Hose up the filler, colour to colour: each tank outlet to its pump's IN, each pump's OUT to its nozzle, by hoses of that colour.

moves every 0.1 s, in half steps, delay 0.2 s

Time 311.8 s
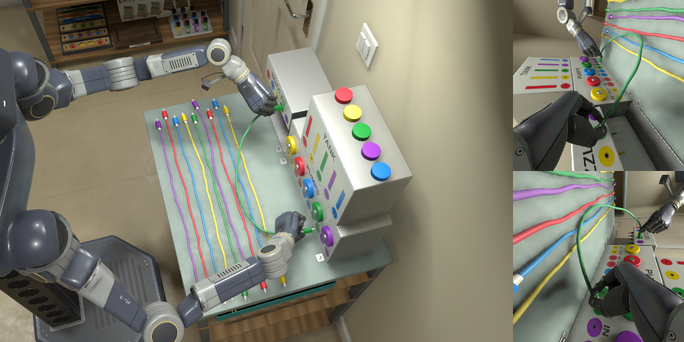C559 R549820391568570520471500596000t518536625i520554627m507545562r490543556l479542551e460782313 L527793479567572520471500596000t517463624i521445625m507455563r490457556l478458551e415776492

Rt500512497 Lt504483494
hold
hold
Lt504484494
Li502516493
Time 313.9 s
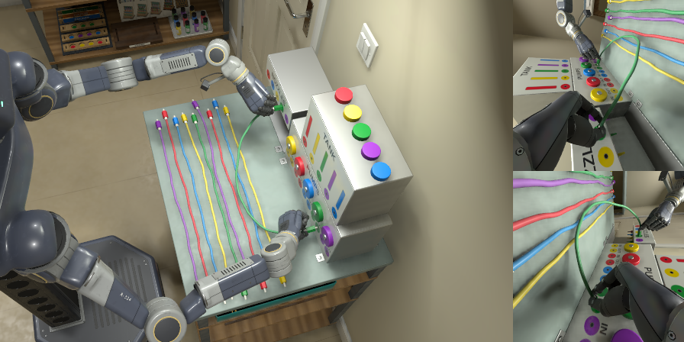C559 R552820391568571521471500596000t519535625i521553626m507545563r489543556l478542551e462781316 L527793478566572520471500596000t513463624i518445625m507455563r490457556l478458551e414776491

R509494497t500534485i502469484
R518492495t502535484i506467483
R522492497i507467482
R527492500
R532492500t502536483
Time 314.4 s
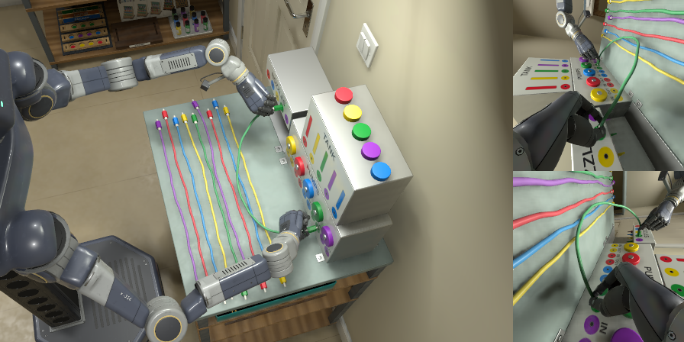C559 R553819391567571521471500596000t517535625i517552626m507545563r489543556l478542551e463780317 L527793478567572520471500596000t513463624i518445625m507455563r490457556l478458551e414776491

R534492498
Rt500533486i506472486
Rt498527489i504478489
Rt497521493i503483493m500499501r500500501l501499501
Rt497515495i502489496m500499503r500499502l501499502
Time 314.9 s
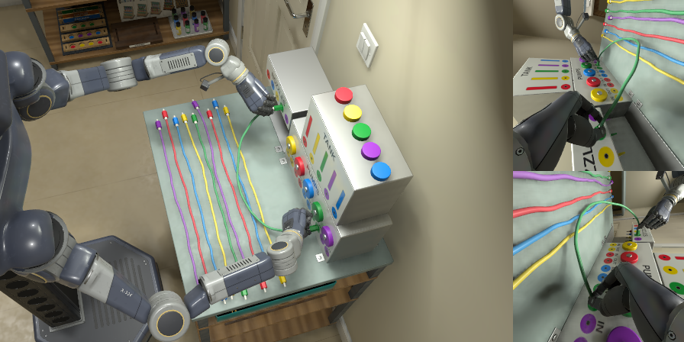C559 R554818392566572521470499595000t519536625i517550625m507545563r489543556l478542551e465778319 L526793478567572520471500596000t513463624i518445625m507455563r490457556l478458551e415776491

Rt496512497i501491497m500499504r500499504l501499503 Lt503484495i501516494
R516500495m500500504r500499504l501499503 L496498499t503490497i500510496m500501502r500501502l500501501
R508500496m500500503r500500502 Lt502499499i499500499m500502507r500501503l501501503
R501500498t496508497i500496498m500500503r500500502l500500502 Lt502506500i498493500m500500508r500502508l501502507
R494498500t496501498i499505500m500500504r500498503l500499504e497500491 Lt503507500i498492500m500501508r500501505l500502504
R494498500t496496498i498515501m499500505r500499504 Lt502507501i498492500m500500505l500501502
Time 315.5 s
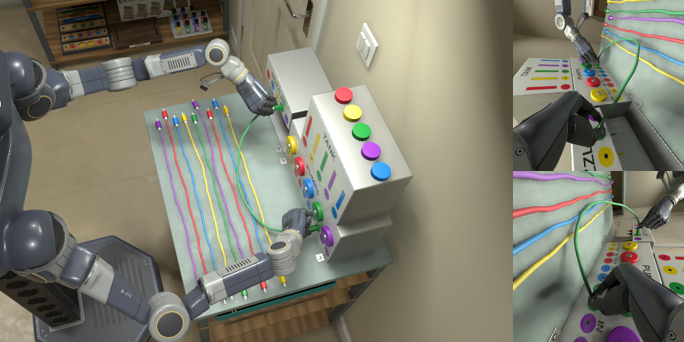C559 R554818392567571521471500596000t519535626i517551626m507544568r490542560l479540555e464779318 L526793478567572520471500596000t513463624i517444626m507456566r490458558l478459552e415776491

Rt497495499i498514500r500498503 L494498500t500503500i499497500r500500502l500500502
Rt498495500i499513498r500500502l500500502 L486484498
R494496500i500504499m500500501r500500502 L477470495r500500502
R487484496t500499500i500501500 L458466493501490496500r500500502l500500501e469506517
R478470491501500498500i500498501l501500500 L437470493502480494500
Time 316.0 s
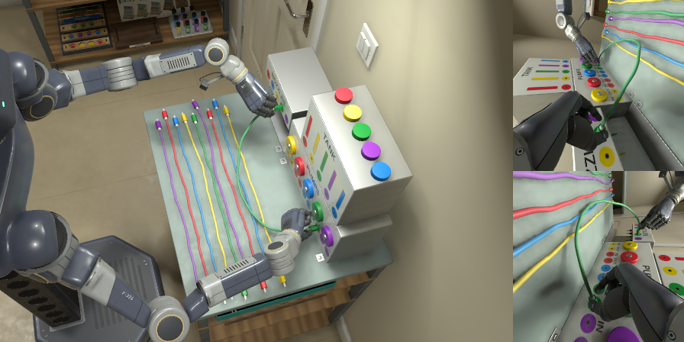C559 R554818392568570520471500596009t515530624i515564625m506544574r490540565l478539559e464779317 L526792478566572520471500596009t515471624i515436625m507456574r490459564l478461558e414776492

R467462485500510494500i500498500 L425476493502472492500l501500501
R458462480501520490500 L420482493503468490500
R455468475505526485500 L421488492502466488500
R455478475506530481500 L423492492502466486500i500501500
R459482478507530479500 L432498495502466486500t501496499i501505499r500500499
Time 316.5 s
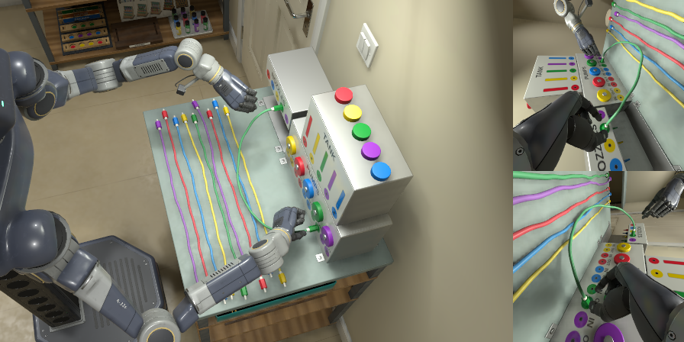C559 R547811389573567515479501598009t515530624i516564625m506544574r490540566l479539560e458780308 L509785477565567535453501588009t515470624i515436626m507456574r490459566l479461559e399784495

R461482479507528477500t500501500 L441508500502466488500t500499500i500501500r499500500
R463484478506526475500t501507498i501494498m500500499r500500499l500500499 L453520504501466490500t500495499i500505498r500500499
R467484479506528475500t500501500i500499500m500499500r501500500l500499500 L463528505501464490500t500501501i500498501r500500501
R473490481505530477500t501508498i501492498m500500499r500500499l500500499 L468536507502464492500i500498501
R478496483503530478500t501515495i502486495m500500497r500500497l500500497 L470538509502464492500
